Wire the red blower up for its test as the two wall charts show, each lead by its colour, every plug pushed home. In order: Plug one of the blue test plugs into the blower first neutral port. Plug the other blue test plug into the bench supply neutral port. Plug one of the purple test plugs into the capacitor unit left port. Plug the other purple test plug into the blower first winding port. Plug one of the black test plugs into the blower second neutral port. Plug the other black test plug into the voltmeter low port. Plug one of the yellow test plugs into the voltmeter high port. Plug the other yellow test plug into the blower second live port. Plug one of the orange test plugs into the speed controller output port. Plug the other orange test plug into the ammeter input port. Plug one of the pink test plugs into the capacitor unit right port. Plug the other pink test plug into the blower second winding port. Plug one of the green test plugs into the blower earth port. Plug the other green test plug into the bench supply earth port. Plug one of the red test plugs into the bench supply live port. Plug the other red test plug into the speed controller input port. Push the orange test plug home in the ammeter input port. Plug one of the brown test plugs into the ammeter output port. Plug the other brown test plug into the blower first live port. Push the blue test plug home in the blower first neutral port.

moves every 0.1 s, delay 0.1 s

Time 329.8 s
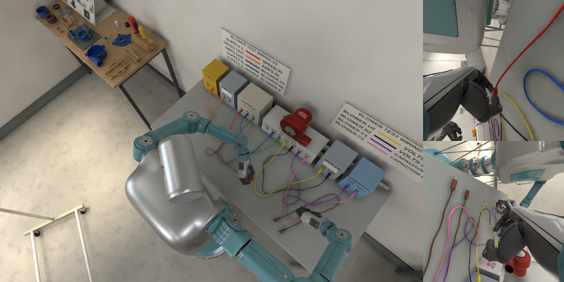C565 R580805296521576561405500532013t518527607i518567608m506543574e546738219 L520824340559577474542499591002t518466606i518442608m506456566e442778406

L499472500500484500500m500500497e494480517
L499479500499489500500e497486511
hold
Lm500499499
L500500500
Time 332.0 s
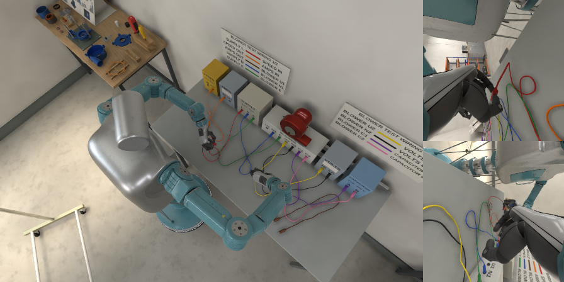C565 R530804344521577561405501532013t518527607i518567608m506543574e496738268 L470816389562576483526500597002t518466606i519442608m506455563e391772459

B500514500
hold
hold
hold
hold
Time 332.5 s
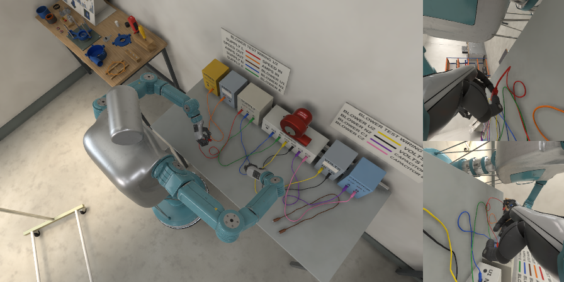C565 R525805349521577561405500532013t518527607i518567608m506543574e491738272 L465816393562576483526500597002t518466606i519442608m506455563e386772464

hold
hold
hold
L497500511500498500500
L494501523499496500500
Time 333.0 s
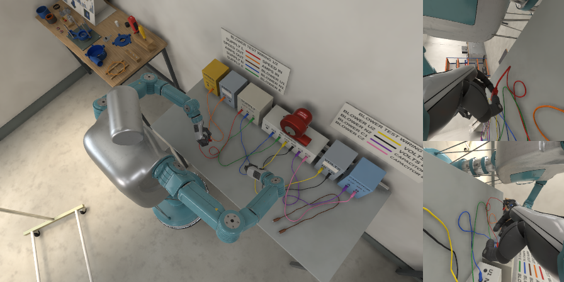C565 R525805349521577561405500532013t518527607i518567608m506543574e491738272 L465816393562576483526500597002t518466606i519442608m506455563e386772464

L492501535499492501500
L490502542499489501500
L488502550498486501500
L486502556497483502500e458495519
L486502558497480502500e457492517
